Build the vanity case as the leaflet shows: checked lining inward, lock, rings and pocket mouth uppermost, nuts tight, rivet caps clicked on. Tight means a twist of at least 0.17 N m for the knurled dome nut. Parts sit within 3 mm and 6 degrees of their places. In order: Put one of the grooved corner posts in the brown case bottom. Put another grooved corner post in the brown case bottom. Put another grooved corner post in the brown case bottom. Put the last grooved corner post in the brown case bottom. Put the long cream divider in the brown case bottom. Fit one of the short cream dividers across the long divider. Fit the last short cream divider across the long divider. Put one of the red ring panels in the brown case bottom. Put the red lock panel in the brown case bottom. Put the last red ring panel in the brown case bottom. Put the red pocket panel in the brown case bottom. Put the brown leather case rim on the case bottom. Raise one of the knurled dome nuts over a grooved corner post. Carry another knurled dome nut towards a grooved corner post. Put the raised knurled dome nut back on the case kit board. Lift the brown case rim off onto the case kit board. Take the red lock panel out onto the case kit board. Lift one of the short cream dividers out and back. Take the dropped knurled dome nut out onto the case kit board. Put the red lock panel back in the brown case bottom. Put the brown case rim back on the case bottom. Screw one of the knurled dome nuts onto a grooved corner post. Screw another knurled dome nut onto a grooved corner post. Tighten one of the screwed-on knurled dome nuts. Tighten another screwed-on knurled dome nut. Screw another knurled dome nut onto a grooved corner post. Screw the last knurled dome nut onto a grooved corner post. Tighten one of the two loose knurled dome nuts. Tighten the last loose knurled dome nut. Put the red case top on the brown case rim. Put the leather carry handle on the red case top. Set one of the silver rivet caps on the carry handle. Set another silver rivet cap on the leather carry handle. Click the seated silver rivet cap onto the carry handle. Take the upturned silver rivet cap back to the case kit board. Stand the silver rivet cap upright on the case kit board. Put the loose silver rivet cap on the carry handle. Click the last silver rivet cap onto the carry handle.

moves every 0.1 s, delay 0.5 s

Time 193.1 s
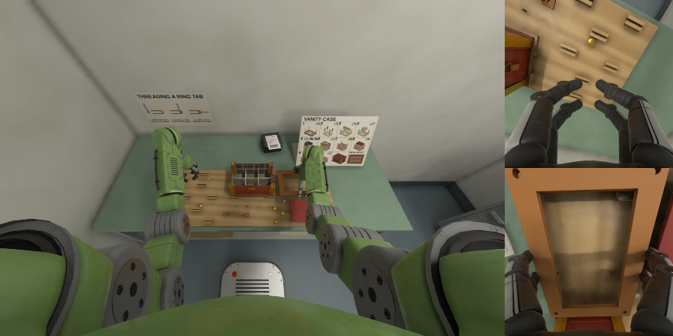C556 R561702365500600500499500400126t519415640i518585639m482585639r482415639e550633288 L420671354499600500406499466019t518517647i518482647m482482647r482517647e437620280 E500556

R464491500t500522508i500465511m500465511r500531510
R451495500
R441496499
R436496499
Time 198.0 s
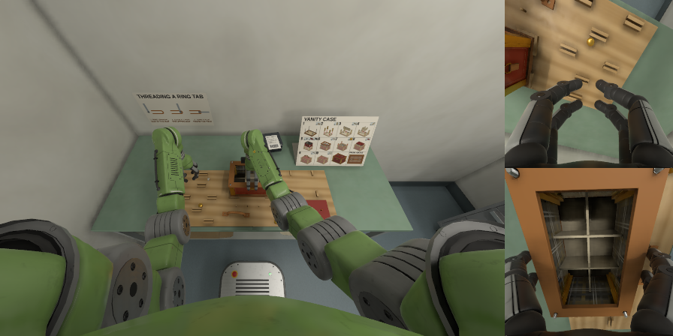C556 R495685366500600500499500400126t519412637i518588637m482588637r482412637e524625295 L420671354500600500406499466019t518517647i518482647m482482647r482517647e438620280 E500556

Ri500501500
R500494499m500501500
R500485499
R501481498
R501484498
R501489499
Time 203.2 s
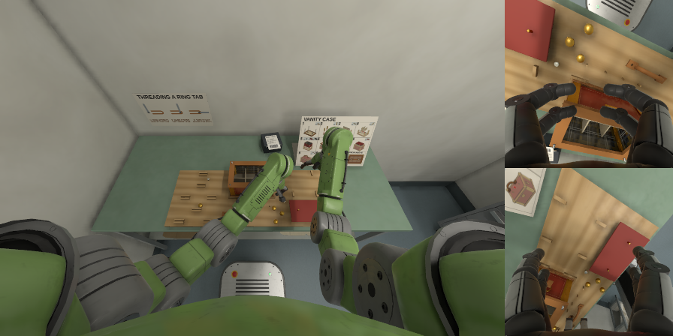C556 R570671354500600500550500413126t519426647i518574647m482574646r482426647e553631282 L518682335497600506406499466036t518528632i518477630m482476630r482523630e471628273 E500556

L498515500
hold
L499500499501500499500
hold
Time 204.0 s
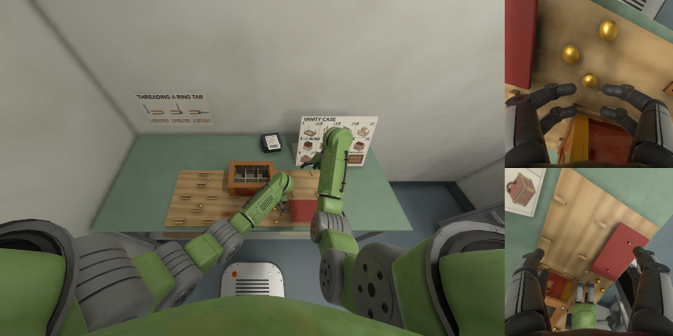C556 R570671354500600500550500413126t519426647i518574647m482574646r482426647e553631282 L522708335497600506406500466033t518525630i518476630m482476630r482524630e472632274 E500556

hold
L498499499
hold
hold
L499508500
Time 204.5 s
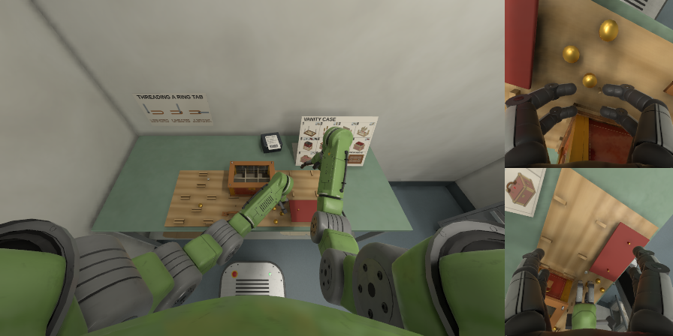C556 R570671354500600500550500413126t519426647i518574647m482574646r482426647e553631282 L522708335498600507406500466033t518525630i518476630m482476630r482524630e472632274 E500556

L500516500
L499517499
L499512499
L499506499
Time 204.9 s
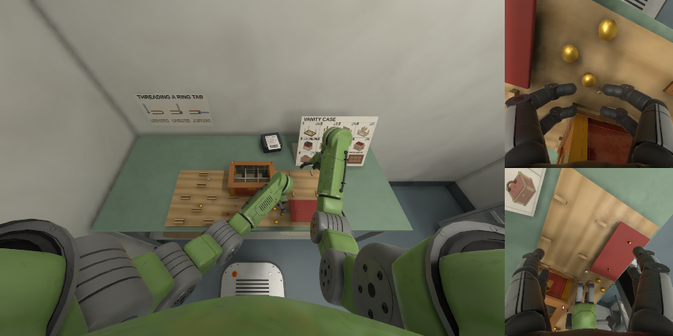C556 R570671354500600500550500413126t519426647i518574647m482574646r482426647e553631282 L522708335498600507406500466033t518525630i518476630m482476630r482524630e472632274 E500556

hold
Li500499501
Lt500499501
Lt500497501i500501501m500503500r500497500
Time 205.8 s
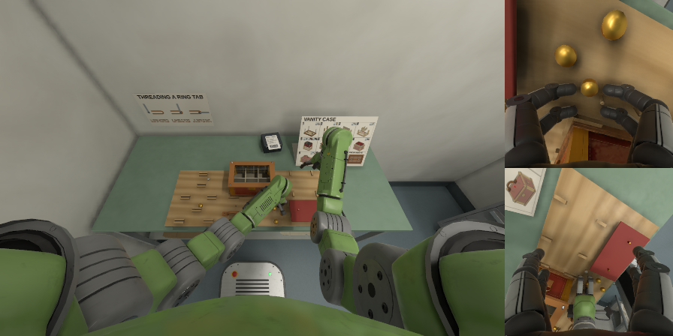C556 R570671354500600500550500413126t519426647i518574647m482574646r482426647e553631282 L522715335498600507406500466032t518525630i518477630m482476630r482524630e474632276 E500556

L498501498t500494497i500510496m500509495r500491495
Lt500494498m500508496r500492496
Lt500493499i500509497m500506499
Li500509497r500497500
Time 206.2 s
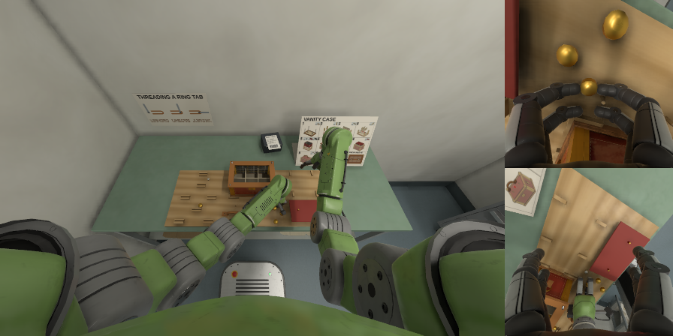C556 R570671354500600500550500413126t519426647i518574647m482574646r482426647e553631282 L522715335498600507406500466022t518519630i518482630m482483630r482517630e473632276 E500556

Lt500493498i500510496r500498500
L499498499
L499486499
L499469500500499500500
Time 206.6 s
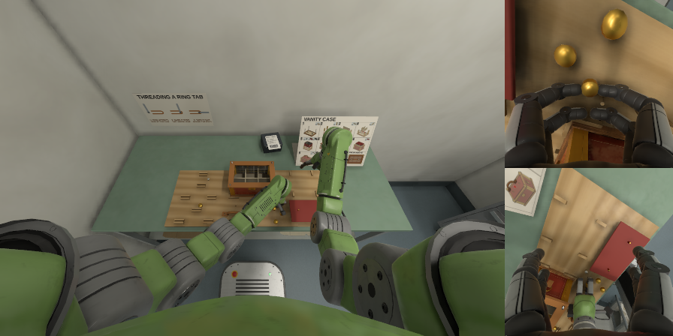C556 R570671354500600500550500413126t519426647i518574647m482574646r482426647e553631282 L522715335498600507406500466017t518517629i518484629m482492626r482508625e473632275 E500556

L498451501
R497499497500499500500t500503500i500497500m500497500r500503500 L495443502500498500500
R493502493500497500500t500509500i500492500m500491500r500508500e500501500 L494446503500497500500e499487502
R487507487500495500500t500512500i500488500m500488500r500512500 L493456505500496501500
R480513480500492501500t500510500i500489500m500488500r500511500 L488470510500493501500
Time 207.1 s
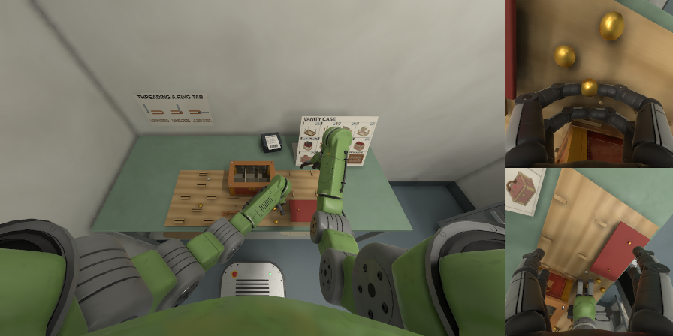C556 R570671354500600500550500413126t519426647i518574647m482574646r482426647e553631282 L522711335498600507406500466017t518517630i518484630m482493627r482507626e472632274 E500556

R475518474499489501500t500508500i500489500m500489500r500511500 L480482516499488501500
R472520472499488501500t500506500i500489500m500488500r500511500 L467489526499481500500
R471521471499488501500t500505500i500489500m500488500r500511500 L456493535500475500500
R470521470499488501500t500506500i500489500m500488500r500511500 L450495539500472500500
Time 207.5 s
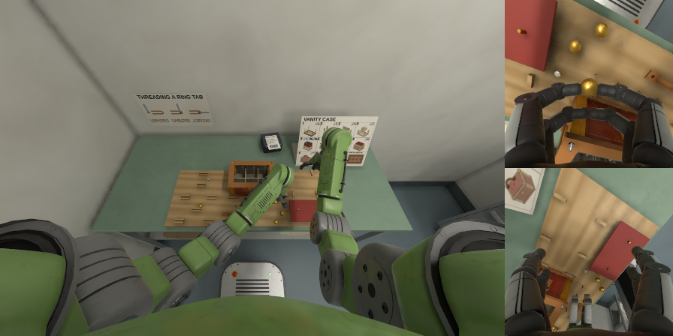C556 R568672352500600500552500415121t519432647i518568647m482568647r482432647e551633279 L520690336498600507407501463017t518517630i518484630m482493627r482507626e470629274 E500556

R470520471499488501500t500507500i500489497m500488495r500511497 L450495540500472501500
R470521470499487501500t500508500i500489493m500488490r500511493 L450495541501471501500
R471521471499487501500t500508500i500488487m500488485r500512487 L450495540501471501500
R471521470499488501500t500509496i500488486m500489488r500512486 L450495539501471500500
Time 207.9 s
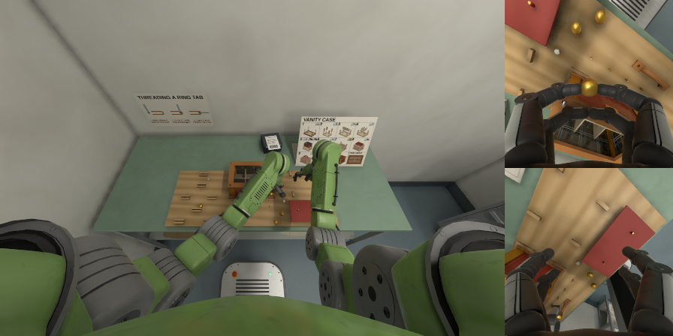C556 R557680342498600499565500424096t519443647i518554647m482553647r482445647e547638267 L510683345497600506417501444017t518517630i518484630m482493627r482507626e467627279 E500556

R471520471499488501500t500509493i500489490m500490493r500511490 L451494539501472500500
R471521471499488501500t500509489i500491495m500497497r500509495 L453495537500473500500
R472520472499488502500t500511487i500497499m500496499r500503499 L458497533501476501500
R476518475499489502500t500511490i500496500m500497500r500504500 L472503523501484501500
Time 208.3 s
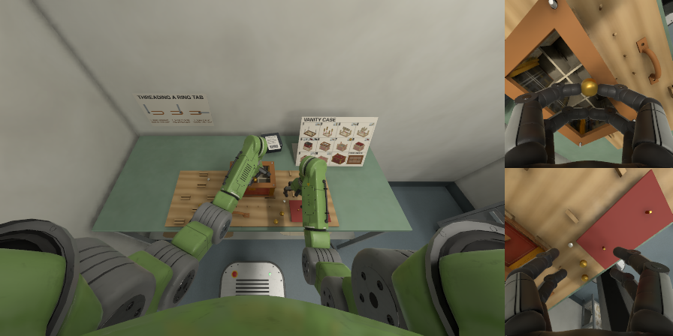C556 R545689330498600497578500437073t519451647i518540643m482537640r482460643e544642254 L489682363494600504448500415017t518517630i518484630m482493627r482507626e463623291 E500556

R480516478499491501500t500509494i500498500 L486508511501492500500
R485514483499494501500t500507498 L495506503501497500500
R490513488500496501500t500496504i500496499m500496499r500504499
R493511492500497501500t500503500i500488495m500487495r500512495
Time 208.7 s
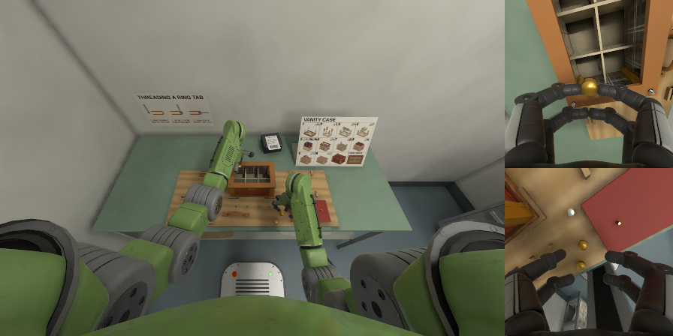C556 R533699318498600495588499452048t518463638i518527631m482528631r482473631e544643243 L468680379493600500487499401017t518517630i518484630m482493627r482507626e457615305 E500556

R496510495500498500500t500502499i500500501m500500499r500499500
R498505498i500503501m500503501r500497501
hold
hold
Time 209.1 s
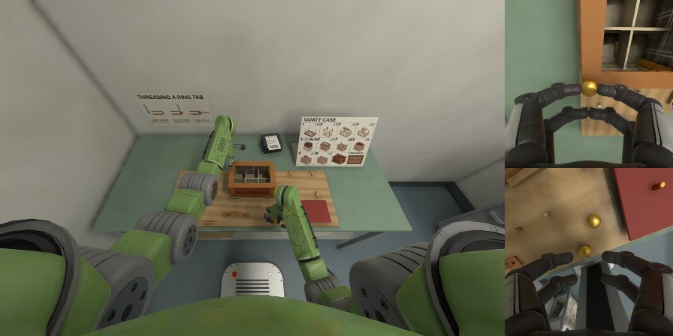C556 R526705310498600493593499462036t518473630i518525631m482525631r482475631e546644239 L463683384493600500498500400017t518517630i518484630m482493627r482507626e455613308 E500556

hold
hold
hold
R500500499
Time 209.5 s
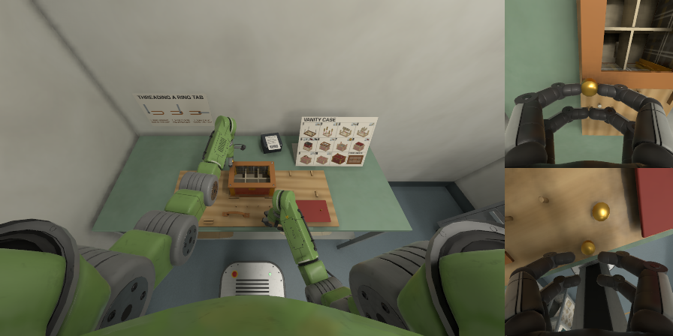C556 R523709308498600493594500466031t518475630i518522630m482522630r482477630e546644238 L463683384493600500498500400017t518517630i518484630m482493627r482507626e455613308 E500556

R501500499 L501499498
hold
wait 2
R499508499
R499516499
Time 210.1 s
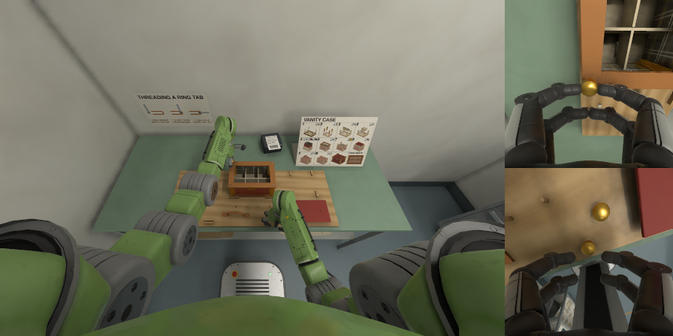C556 R524709308498600493594500465033t518475630i518524631m482524630r482476630e546644238 L463683384493600500498500400017t518517630i518484630m482493627r482507626e455613308 E500556

R499517499
R499513499
R500507499
hold
R500500499500500501500
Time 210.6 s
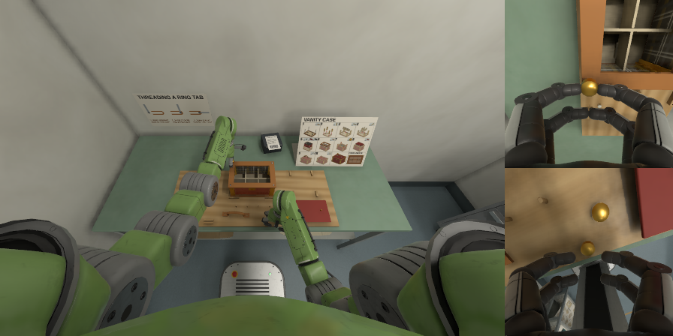C556 R523711308498600493594500466033t518475630i518524631m482524630r482476630e546644238 L463683384493600500498500400017t518517630i518484630m482493627r482507626e456614308 E500556

Rt500500501
hold
Rt500503501i500498501m500497500r500503500
Rt500509500i500492501m500492500r500508500
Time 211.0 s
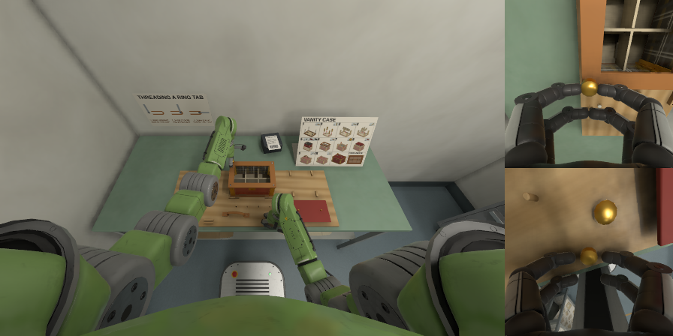C556 R523716308498600493594500465033t518476630i518524630m482524630r482476630e546644238 L463683384493600500498500400017t518517630i518484630m482493627r482507626e456614308 E500556

Rt500512500i500489500m500489500r500511500
Rt500500499i500498499m500498499r500502499
Rt500500498i500496497m500496497r500504497
Rt500502497i500493496m500495496r500506496
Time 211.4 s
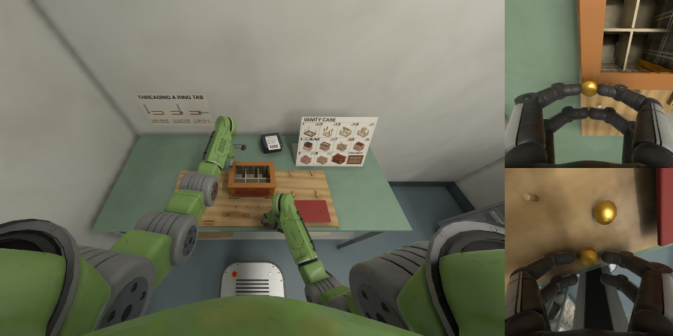C556 R523716308497600493594500465032t518476631i518524630m482524630r482476631e546644238 L463683384493600500498500400017t518517630i518484630m482493627r482507626e456613308 E500556

Ri500492496m500493496r500507496
Rt500506498i500491497m500493497r500507497
Rt500507498m500494499r500505499
Ri500491498
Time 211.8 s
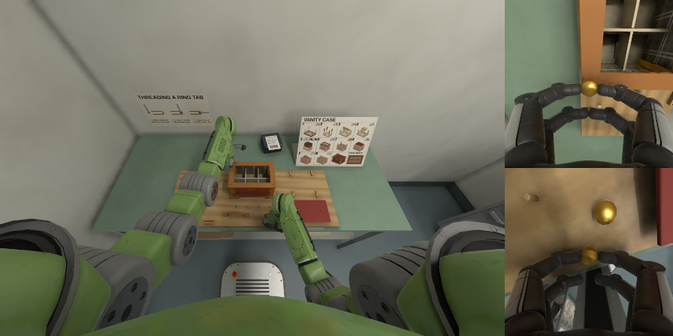C556 R523716308497600493594500465021t518481630i518519629m482517629r482483630e546644238 L463683384493600500498500400017t518517630i518484630m482493627r482507626e456613308 E500556

Rt500507497r500503500
R500497499t500507497i500489496m500498500
R500486502500498500500
R500472508500494500500
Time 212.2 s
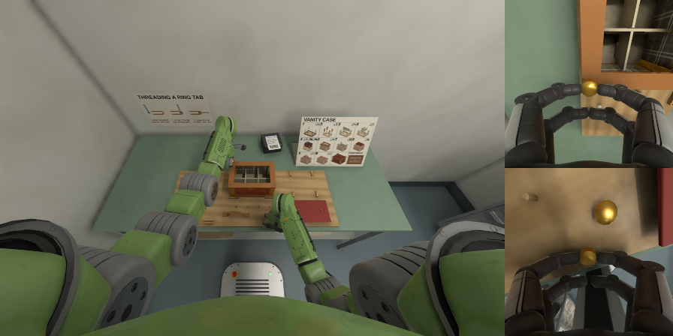C556 R523716308497600493594500465018t519483629i518517629m482509626r482491626e546644238 L463683384493600500498500400017t518517630i518484630m482493627r482507626e456614308 E500556

R501462522500483500500
R501457536500472499500
R500455545500466499500
R500456547499465500500
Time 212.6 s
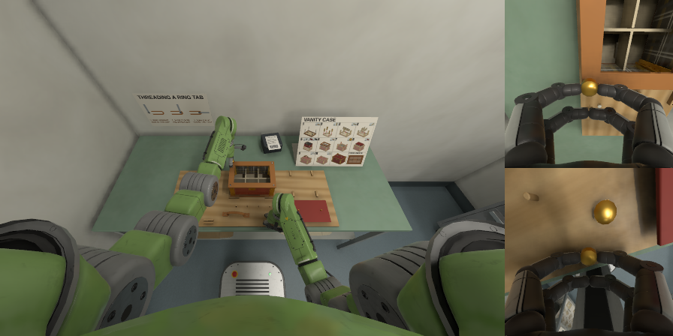C556 R523715308497600493594500466017t519484630i518517630m482507626r482493626e546644238 L463683384493600500498500400017t518517630i518484630m482493627r482507626e456614308 E500556

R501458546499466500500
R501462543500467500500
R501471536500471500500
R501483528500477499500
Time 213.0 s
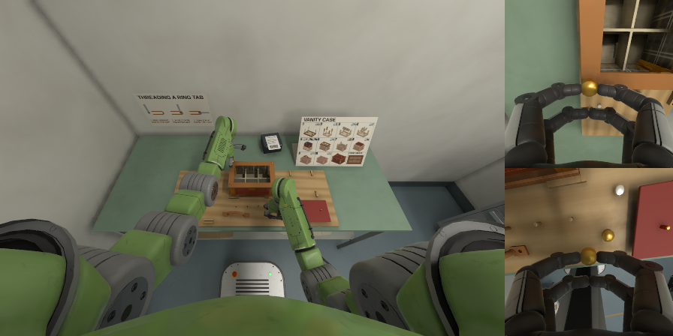C556 R524696322500600493600500501017t519484630i518517630m482507626r482493626e542642252 L463683384493600500498500400017t518517630i518484630m482493627r482507626e456614308 E500556

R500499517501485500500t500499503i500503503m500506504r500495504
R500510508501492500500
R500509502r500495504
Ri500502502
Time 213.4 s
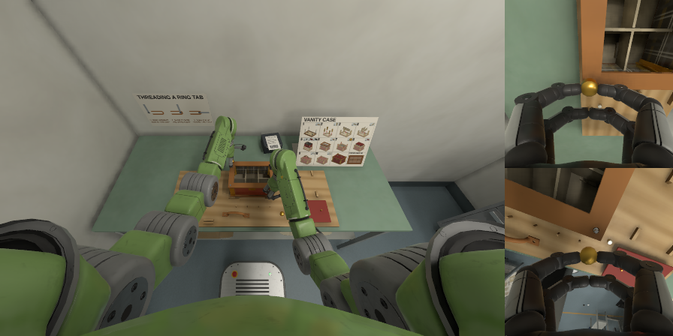C556 R524682338503600493591501542011t519486629i518513629m482507626r482493626e539636266 L463683384493600500498500400017t518517630i518484630m482493627r482507626e456614307 E500556

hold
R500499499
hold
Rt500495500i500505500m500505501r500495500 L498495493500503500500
